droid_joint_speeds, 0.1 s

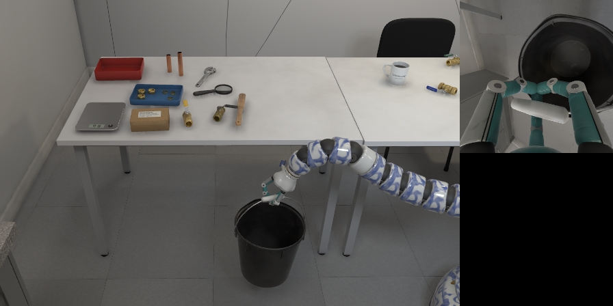R joints -42 23 33 12 -154 32 19, 981 -235 574, 49 -5 -87, -77 44 -46, 0, tips 0 -6 133, 6 5 133, -8 5 133. Torso joints 86. Camera 1157 1037 1709, -2 -81 -58, -100 2 1

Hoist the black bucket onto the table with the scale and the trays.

[0.23, 0.01, -0.13, 0.14, -0.03, 0.16, 0.21, 1.00, 0.000, 0.000, 0.000, 0.000, 0.000, 0.000, 0.000, 0.000, 0.000, 0.000]
